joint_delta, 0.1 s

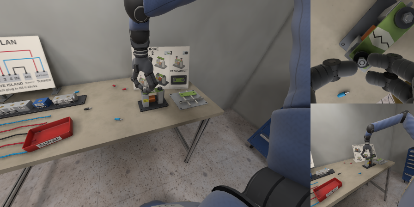R joints 140 26 -121 119 -63 35 -44, 625 -83 120, 0 0 -100, -73 -69 0, 13, tips 0 -19 159, 15 17 161, -15 16 160. Torso joints 457. Base. Head -14 40. Camera 137 -25 433, 74 -18 -64, -24 -97 0

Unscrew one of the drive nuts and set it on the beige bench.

R483505522495477494739500t500500500i500500500m500500500 B500500500
